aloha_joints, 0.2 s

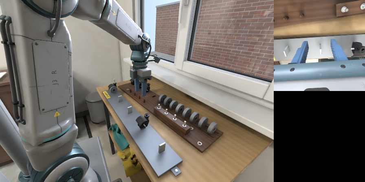R joints -22 6 11 111 -2 63 29, 402 216 119, 0 -1 -100, 9 -100 1, 50. Torso joints 286. Camera 161 -264 407, 37 80 -47, 90 -43 -3
[-0.382, 0.109, 0.197, 1.943, -0.031, 1.101, 0.508, 0.46, 0.286]

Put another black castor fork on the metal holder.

[-0.433, 0.221, 0.225, 1.806, -0.056, 1.123, 0.577, 0.46, 0.286]
